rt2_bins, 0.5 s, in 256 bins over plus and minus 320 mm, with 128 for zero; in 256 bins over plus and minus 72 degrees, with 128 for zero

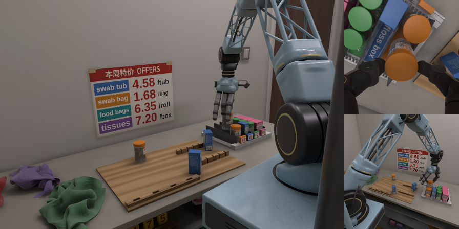R 634 -392 153, 0 2 -100, -42 91 2, 47, tips 0 -37 176, 30 95 176, 0 33 178, -30 97 176. Camera -156 552 499, 76 -58 -28, -61 -79 -4

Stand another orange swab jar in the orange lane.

0 128 128 125 128 128 128 202 128 128 128 128 128 128 128 128 128 128 128 128
